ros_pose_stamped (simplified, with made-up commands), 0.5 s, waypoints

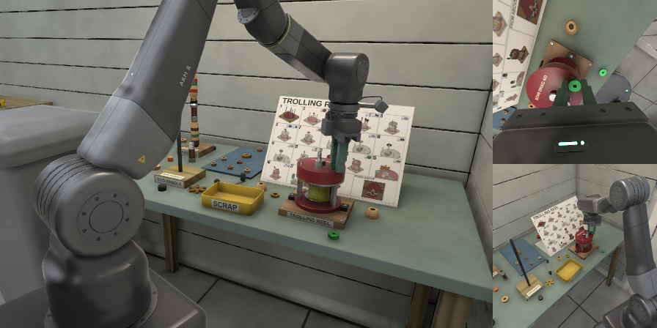R 614 -99 147, 0 0 -100, -65 -76 0, 24. Base. Camera -113 -454 417, 70 63 -33, 67 -74 2
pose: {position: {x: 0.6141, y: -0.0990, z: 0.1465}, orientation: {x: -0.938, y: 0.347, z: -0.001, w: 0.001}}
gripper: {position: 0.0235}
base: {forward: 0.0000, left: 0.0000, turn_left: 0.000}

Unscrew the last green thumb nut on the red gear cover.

pose: {position: {x: 0.6146, y: -0.0988, z: 0.1465}, orientation: {x: -0.971, y: -0.240, z: -0.001, w: -0.003}}
gripper: {position: 0.0000}
